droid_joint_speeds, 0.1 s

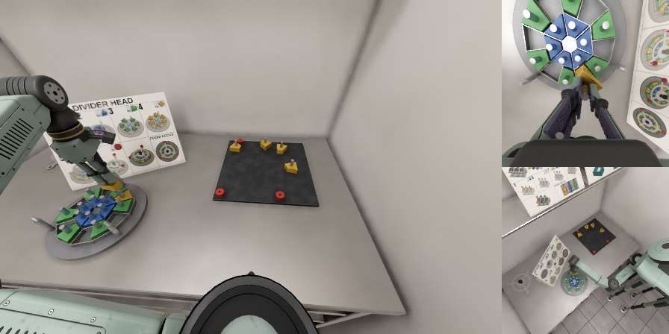R joints -89 105 79 78 77 104 82, 604 432 135, 0 0 -100, 96 28 0, 11. Torso joints 592. Base. Camera 239 -2 507, 73 -2 -68, -2 -100 0

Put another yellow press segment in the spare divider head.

[0.11, 0.01, 0.15, -0.75, 0.20, -0.01, 0.44, 0.94, 0.000, 0.000, 0.000, 0.00]
